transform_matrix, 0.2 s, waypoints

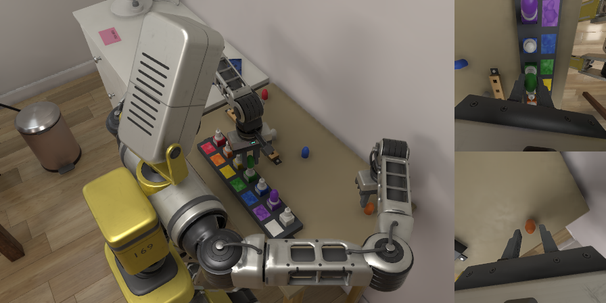R 516 -228 51, 0 0 -100, 88 -48 0, 37. L 308 51 102, 0 0 -100, -96 28 0, 23. Base. Camera -85 -517 962, 32 56 -76, 83 -55 -6
right matrix: 0.481 0.877 0.001 0.516 0.877 -0.481 -0.002 -0.228 -0.001 0.002 -1.000 0.051; gripper: 0.037
left matrix: -0.277 -0.961 0.003 0.308 -0.961 0.277 -0.001 0.051 0.000 -0.003 -1.000 0.102; gripper: 0.023
base: 0.000 0.000 0.000

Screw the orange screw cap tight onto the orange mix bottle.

right matrix: 0.481 0.877 0.001 0.516 0.877 -0.481 -0.002 -0.227 -0.001 0.002 -1.000 0.021
left matrix: -0.278 -0.961 0.004 0.307 -0.961 0.278 -0.001 0.051 0.000 -0.004 -1.000 0.088; gripper: 0.000
